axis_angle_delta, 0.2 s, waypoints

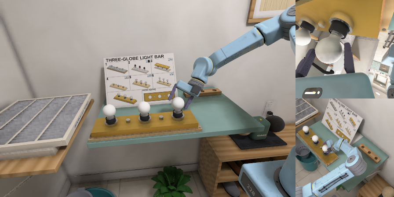R 288 -367 99, 54 37 -76, -84 24 -48, 69. Camera 477 218 432, -4 -90 -43, -100 7 -6

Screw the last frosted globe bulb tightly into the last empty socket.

position: -0.1 -0.4 0.1; rotation: -0.73 0.40 0.56 12.2
